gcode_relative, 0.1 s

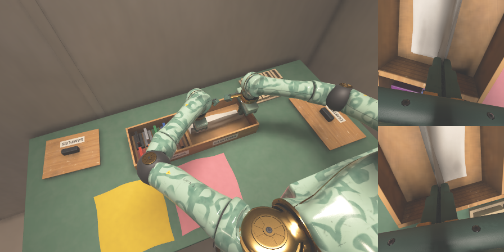R 543 -21 84, 16 -1 -99, 99 -2 16, 2. L 546 194 81, 15 0 -99, -99 2 -15, 2. Base. Camera 72 373 870, 52 -16 -84, -35 -93 -4

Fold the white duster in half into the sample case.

T1 G91 G1 X-3.2 Y-0.2 Z-4.4 A-0.2 B0.3 C0.0 S0.0
T2 G91 G1 X-3.3 Y0.2 Z-4.7 A0.2 B0.3 C0.0 S0.0
